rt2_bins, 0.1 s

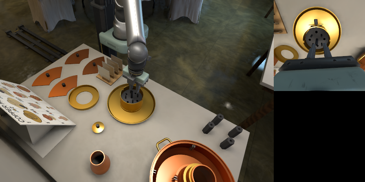R 401 -388 835, 0 -2 -100, 100 4 0, 25. Base. Camera 660 -803 1456, -31 53 -79, 82 57 6

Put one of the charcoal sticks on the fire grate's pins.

0 146 132 130 121 128 140 196 128 128 128
